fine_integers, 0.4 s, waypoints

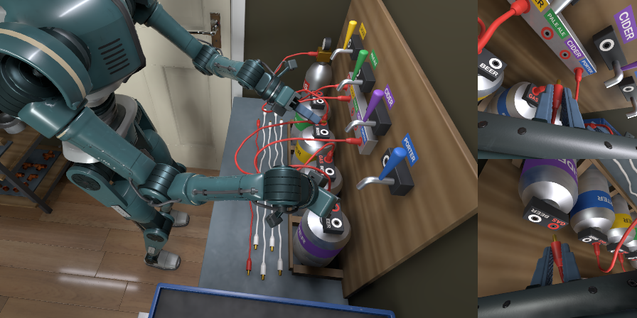R 631 -241 304, 58 39 -71, -71 68 -20, 15. L 612 -26 352, 87 -27 -41, 5 -78 62, 14. Base. Camera 454 -582 839, -5 63 -78, 99 10 2
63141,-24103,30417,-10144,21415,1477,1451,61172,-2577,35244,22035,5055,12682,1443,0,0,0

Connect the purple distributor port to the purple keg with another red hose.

67163,-22469,28241,-7838,21908,3213,0,67183,-2850,34980,21952,4279,12236,0,17,-1,-1
